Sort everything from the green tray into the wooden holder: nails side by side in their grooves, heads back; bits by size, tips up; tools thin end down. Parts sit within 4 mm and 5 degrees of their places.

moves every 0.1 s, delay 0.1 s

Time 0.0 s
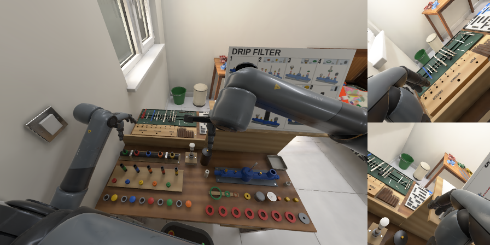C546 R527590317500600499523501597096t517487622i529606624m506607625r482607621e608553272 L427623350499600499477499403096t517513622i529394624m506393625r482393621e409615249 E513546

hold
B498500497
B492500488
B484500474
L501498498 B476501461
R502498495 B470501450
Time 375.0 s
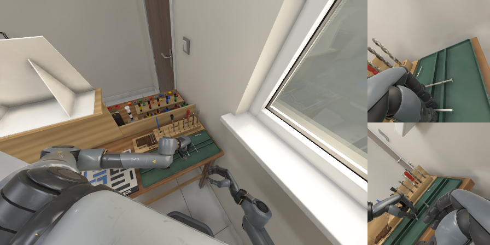C548 R533653296405518526529517594031t517523623i526570625m506570624r485570621e576615178 L504663335507600503442507419000t516462625i524446626m506456569r487459561e404594287 E520548

Lt500502500i500498500
Lt501505500i501492501m500500501r500500501
Lt501507499i501486500m500500503r500501503
Lt501505499m500500505r500501504
Lt500501499i500494499
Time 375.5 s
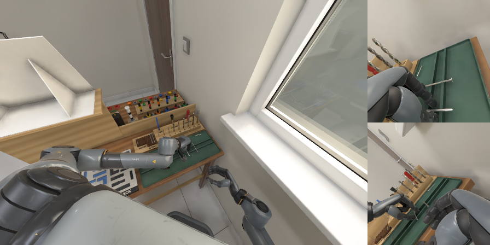C548 R533653296405518526529517594031t517523623i526570625m506570624r485570621e576615178 L504663335507600503442507419003t516468624i525439627m506457571r487459563e404594287 E520548

Li500503499m500500503r500500502
Lt501499500
L500500500t501499500r500500501
hold
L500501500t500497500i499504500
Lt500495500i499506500
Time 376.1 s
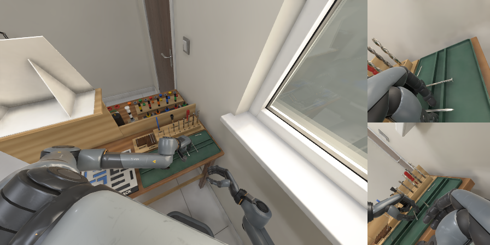C548 R533653296405518526529517594031t517523623i526570625m506570624r485570621e576615178 L504663335507600503442507419002t517467624i525440625m506457574r487459566e404594287 E520548

Li499507500
Lt500495500i499507499
Lt500495500
Lt500499500
Lt501496498i500505498m500500498r500500499
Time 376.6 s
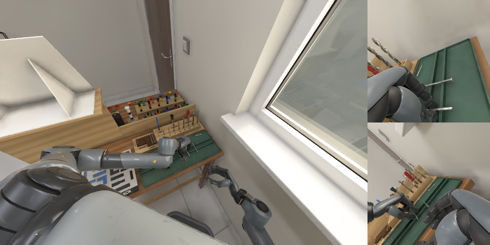C548 R533653296405518526529517594031t517523623i526570625m506570624r485570621e576615178 L504663335507600503442507419000t516462624i524447625m506457574r487459566e404594287 E520548

Lm500500497r500500497
Lt501494498i499506498
Lm500500497r500500497
hold
L499499500
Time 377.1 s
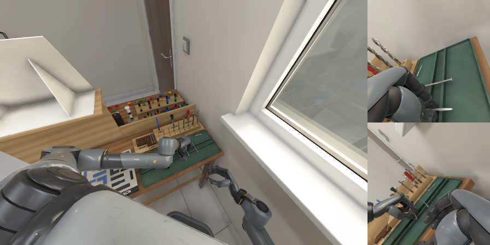C548 R533653296405518526529517594031t517523623i526570625m506570624r485570621e576615178 L504663335507600503442507419000t516462623i524448625m506457571r487459563e404594287 E520548

L496495500
L491491500
L481485502500499500500
L470480504501497500500
L458480506503497500500
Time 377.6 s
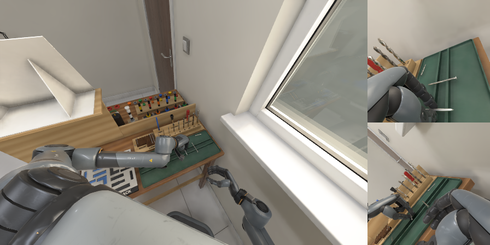C548 R533653296405517526529517594031t517523623i526570625m506570624r485570621e576615177 L500659335507600503443507418000t516462623i524448625m506457570r487459562e400590286 E520548

L450481509503497500500
L446485511502497500500
L444489513t502495499m500500499r500499499e479447487
L444495516499499500500
L446499519497500500500
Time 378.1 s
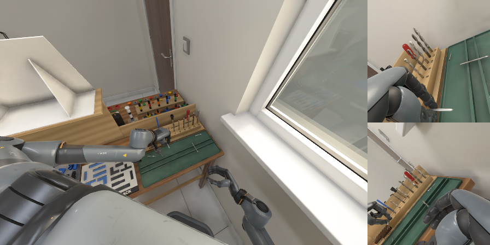C548 R533653296405517526529517594031t517523623i526570625m506570624r485570621e577615178 L476651340507599508447510416000t516462623i524448625m506457570r487459562e385566278 E520548

L450504520497501500500
L455509521498502501500
L465514520498501501500
L477515518
L489513513
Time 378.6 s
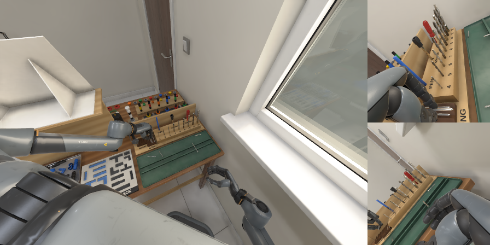C548 R533653296405518526529517594031t517523623i526570625m506570624r485570621e576615178 L447653351506600503445506416000t516462624i524448625m506457569r487458561e384554277 E520548

L496509507
L499504503
hold
hold
L501502499
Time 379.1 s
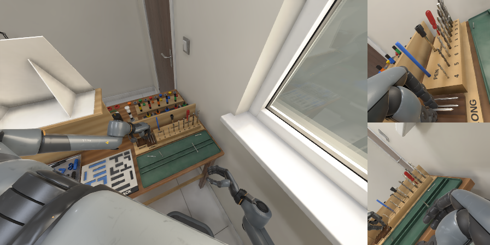C548 R533653296405518526529517594031t517523623i526570625m506570624r485570621e576615178 L444657355506600503445506416000t516462624i524448625m506457569r487458561e384557278 E520548

L501504499500501500500
L500504499
hold
L500501499
Lt501496499i499504499
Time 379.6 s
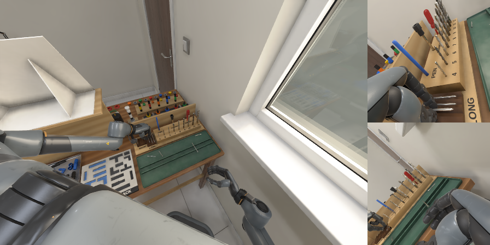C548 R533653296405518526529517594031t517523623i526570625m506570624r485570621e576615177 L444659355506600503445506417000t516462624i524448625m506457569r487458561e384558278 E520548

Lt501499500i500501500
Lt500501500i500499500
Lt500501500
Lt500502500i500496501
Lt500502499i500496500
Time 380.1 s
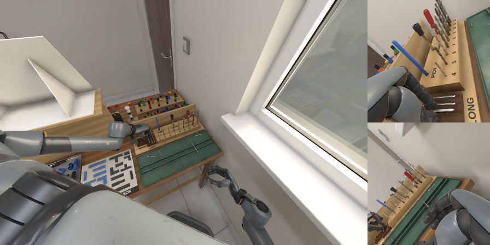C548 R533653296405518526529517594031t517523623i526570625m506570624r485570621e576615178 L444659354506600503445506417000t516464624i524449625m506457569r487458561e384558278 E520548

Lt501504499i501490499m500500501r500500501
Li501492499m500500503r500501503
Lt501502500m500500504r500501504
Lt500499500i500497500m500500504
Lr500500502
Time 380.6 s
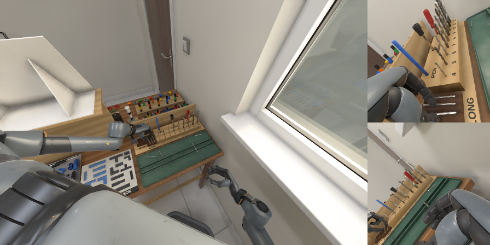C548 R533653296405518526529517594031t517523623i526570625m506570624r485570621e576615178 L444659354506600503445506417003t517468623i525440625m506457572r487459564e384558278 E520548

Lt500499500m500500502
Li500501500r500500501
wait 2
L502496497t500504500i500496500
L504490493
L506483487499496500500t500504500
L507477483496491501500i500498500
